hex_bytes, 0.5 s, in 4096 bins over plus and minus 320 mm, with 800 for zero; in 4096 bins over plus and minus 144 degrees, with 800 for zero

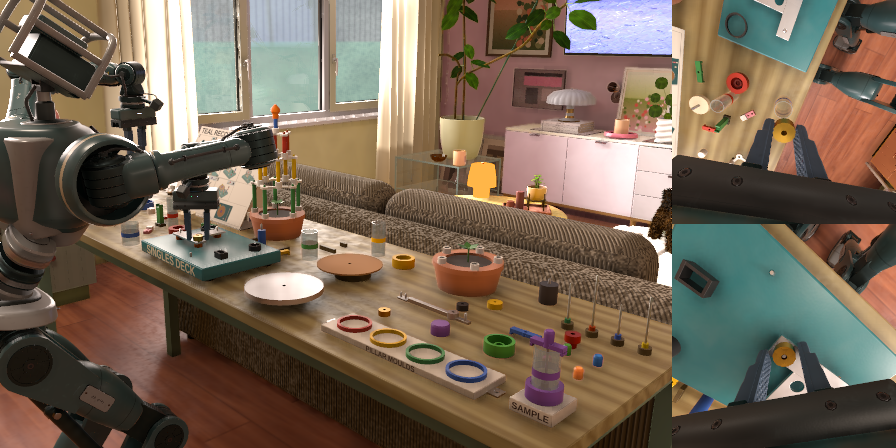R -354 491 1693, 0 100 0, -100 0 -6, 34. L -536 300 1827, 0 100 0, -65 0 -76, 25. Base. Camera 562, 0 26 96, 100 0 0

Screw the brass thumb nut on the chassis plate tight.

8018028007FE7FFA65D6C800800800800800800CDC800800800
